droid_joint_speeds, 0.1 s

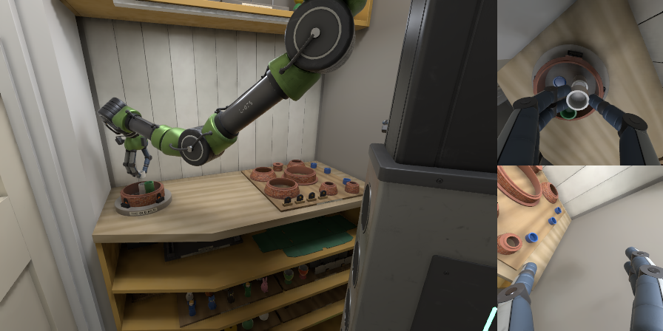R joints -25 4 135 10 -108 18, 532 12 1048, 86 38 -35, 42 -12 90, 126, tips 0 -75 146, 12 74 147, -12 74 147. L joints 87 46 63 40 -100 106, 183 857 939, -1 0 -100, 100 5 -1, 25, tips 0 20 145, 12 -22 147, -12 -23 147. Torso joints 585. Base. Camera -436 171 1239, 88 35 -32, 37 -93 0

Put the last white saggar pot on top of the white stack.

[0.00, 0.00, 0.00, 0.00, 0.00, 0.00, 0.00, 0.000, 0.000, 0.000, 0.000, 0.000, 0.000, 0.000, 0.000, 0.000, 0.00, -0.04, -0.12, -0.03, 0.13, -0.11, 0.92, 0.000, 0.000, 0.000, 0.000, 0.000, 0.000, 0.000, 0.000, 0.000, 0.000, 0.000, 0.000, 0.00]
